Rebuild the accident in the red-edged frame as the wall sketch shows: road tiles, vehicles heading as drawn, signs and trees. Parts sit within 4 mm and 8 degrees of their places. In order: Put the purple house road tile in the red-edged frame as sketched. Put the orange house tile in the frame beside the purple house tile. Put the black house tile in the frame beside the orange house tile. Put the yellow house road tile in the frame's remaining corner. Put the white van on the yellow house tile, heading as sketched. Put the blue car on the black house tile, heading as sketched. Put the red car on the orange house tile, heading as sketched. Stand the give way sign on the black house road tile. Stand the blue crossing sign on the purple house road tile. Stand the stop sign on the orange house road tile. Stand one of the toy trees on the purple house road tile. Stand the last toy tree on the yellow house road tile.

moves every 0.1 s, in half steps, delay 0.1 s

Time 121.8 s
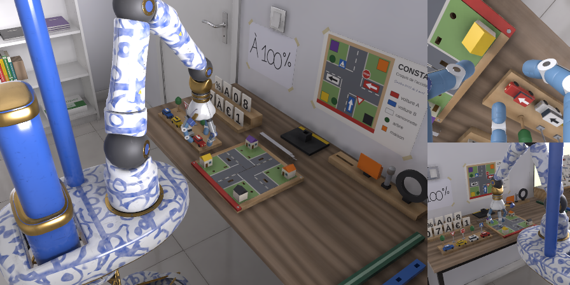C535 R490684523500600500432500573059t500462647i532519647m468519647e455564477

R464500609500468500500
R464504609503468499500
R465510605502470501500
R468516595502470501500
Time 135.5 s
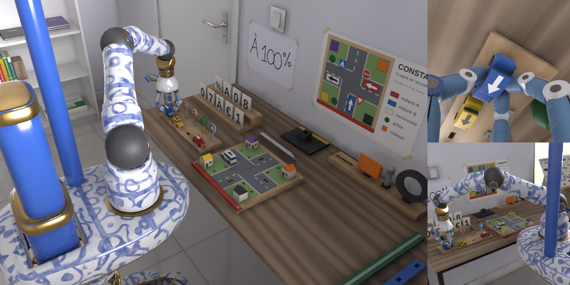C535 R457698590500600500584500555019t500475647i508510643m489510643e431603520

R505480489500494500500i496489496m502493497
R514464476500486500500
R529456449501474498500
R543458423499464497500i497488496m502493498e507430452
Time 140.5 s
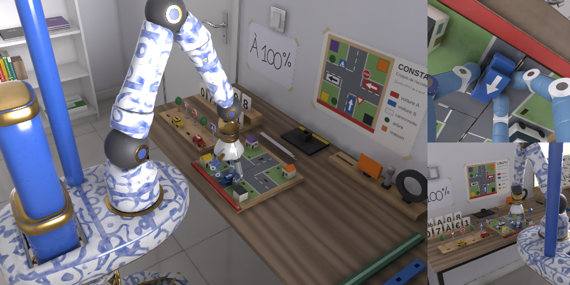C535 R513701486502600500445501584039t500466647i519514645m480514644e472568476

R500492500t500499500i508502501m493503502
R501470498t500497500i507503501m492503501
R495452511501496498500
R482446542501488498500i504502500
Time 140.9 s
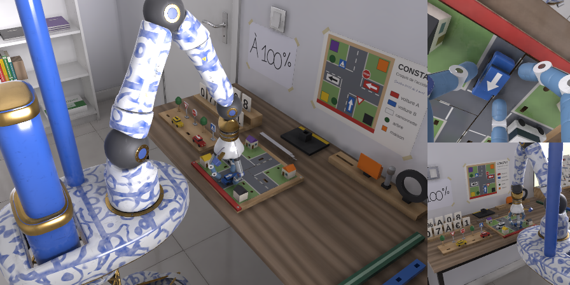C535 R513697486502600501445501583054t500464646i529518647m470517647e468565473

R467452573501478498500m498501500
R461466592503474499500e460494505
R455480598503472499500
R455490603504470497500
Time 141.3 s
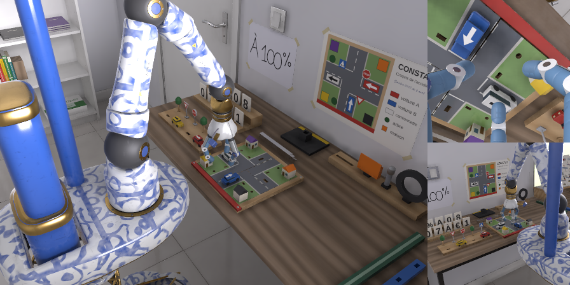C535 R506689502503600502433500574058t500463646i532519646m468518647e459564473

R454494602504470497500
R454496602504472500500
R454498600504472500500
R458500597504472500500
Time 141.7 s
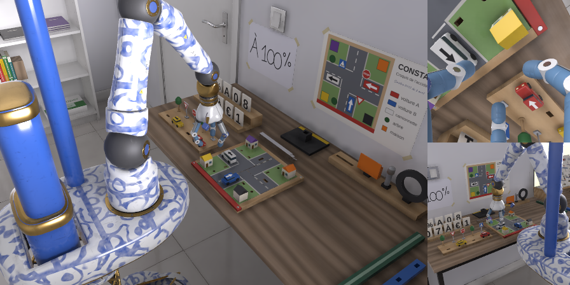C535 R497687524504600505419501558059t500463646i532519646m467519647e456566480

R463504582504476500500
R476512555504484500500e493516532
R488516530504492500500
R494510513
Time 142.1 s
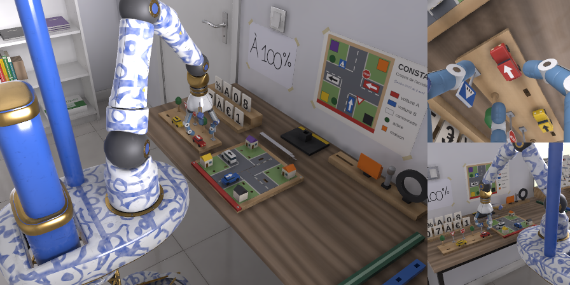C535 R490689539504600507411500545059t500463646i532519646m467519647e455569487

hold
hold
R503500499500500500500
R503506499t500504500i497498500m504498500
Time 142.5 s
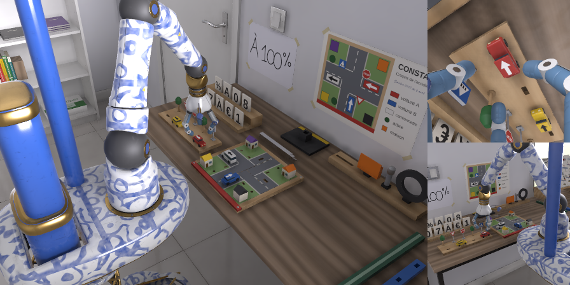C535 R490690540504600508411500545059t500463646i532519646m467519647e455569487

R501522498i496498500
R501538498t500504500i496498500m504498500
R501544498t500504500i496498500m504498500
R500540500t500504500i496497500m504498500
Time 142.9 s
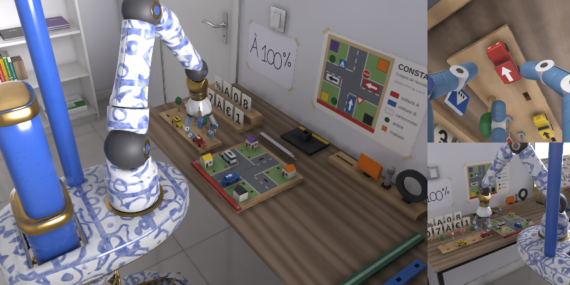C535 R490695539504600508411500545050t500467646i529517646m471517647e457572491

R500528500t500504500m504498500
R500518500t500504500i496498500m504498500
R500508500t500504500i496498500m504497500
Rt500504500i496498500m504497500
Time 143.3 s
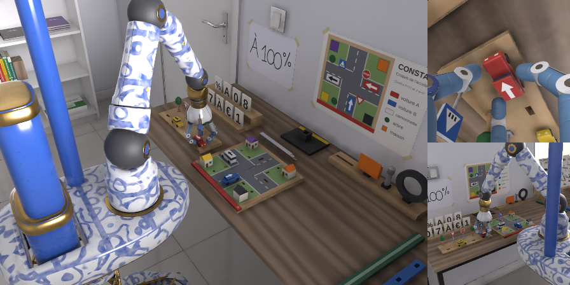C535 R490701539504600508411500545040t500472646i525514646m476514647e459574494

Rt500504500i496498500m504497500
Rt500504500i501500500m504498500
Rt500499500i501500500m505498500
Rm505498500
